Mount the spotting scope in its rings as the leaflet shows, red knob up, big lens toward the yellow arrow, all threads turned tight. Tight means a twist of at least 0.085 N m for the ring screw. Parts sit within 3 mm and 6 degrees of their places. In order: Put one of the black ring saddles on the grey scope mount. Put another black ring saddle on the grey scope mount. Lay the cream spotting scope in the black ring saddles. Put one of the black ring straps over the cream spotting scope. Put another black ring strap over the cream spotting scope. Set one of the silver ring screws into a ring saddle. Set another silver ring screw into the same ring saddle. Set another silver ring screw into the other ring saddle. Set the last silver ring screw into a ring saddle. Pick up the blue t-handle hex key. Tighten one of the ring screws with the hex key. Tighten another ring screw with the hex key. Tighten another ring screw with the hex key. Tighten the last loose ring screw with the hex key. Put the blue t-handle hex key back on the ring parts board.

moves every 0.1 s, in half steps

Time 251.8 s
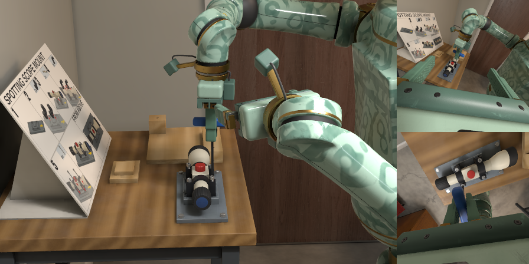C522 R504632560499600500499500600015e521580630 L522590491477519596596490525110e593622431

R500500500500378500500
R502498501500380500500
R503498500500380500500
R503498500500378500500
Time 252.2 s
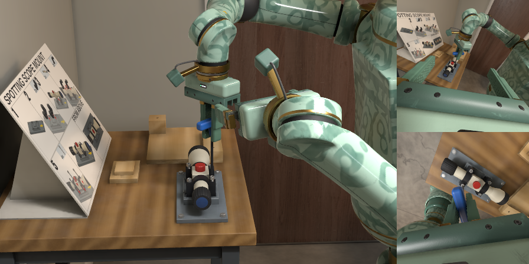C522 R504632560498600499421499562015e522576631 L522590491477519596596490525110e593622431

R503498500500378500500
R503498500498380499500
R502500501498380499500
R502500501500380500500
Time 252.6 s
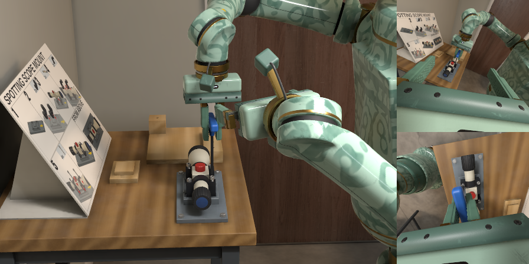C522 R505632560500600498403499477015e523572631 L522590491477519596596490525110e593622431

R502500501500380500500
R502498501501378498500
R502498501501378498500
R502498501500380500500
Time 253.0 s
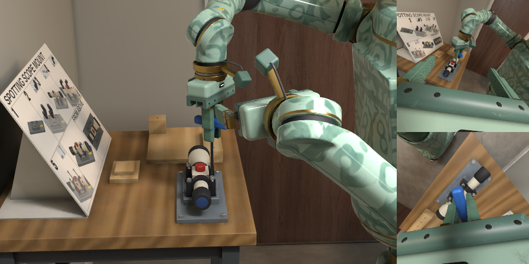C522 R505632560501600499457500410015e524569630 L522590491477519596596490525110e593622431

R502498501500386500500
R502500501500398500500
R502500501500438500500
R500498500500478500500
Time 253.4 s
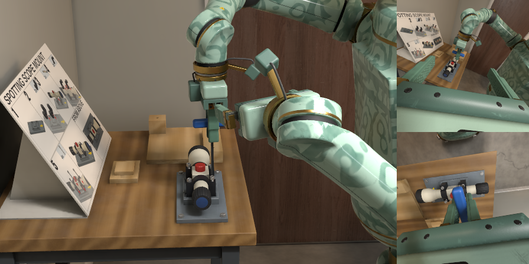C522 R505633560502600500514499401015e524567629 L522590491477519596596490525110e593622431

hold
hold
R502504501
R502506501
